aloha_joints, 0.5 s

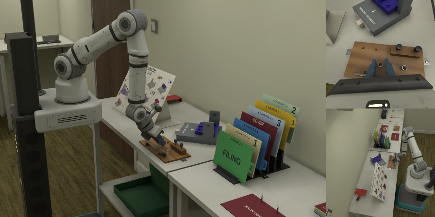R joints 57 53 132 112 40 -7, 384 -255 38, 59 17 -79, 27 -96 0, 24. Torso joints 602. Base. Camera -389 -1879 850, 41 85 -34, 90 -43 0
[0.992, 0.917, 2.303, 1.963, 0.692, -0.115, 0.22, 0.602, 0.000, 0.000, 0.000]

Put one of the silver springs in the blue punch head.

[0.993, 0.923, 2.297, 1.955, 0.692, -0.118, 0.09, 0.602, 0.000, 0.000, 0.000]
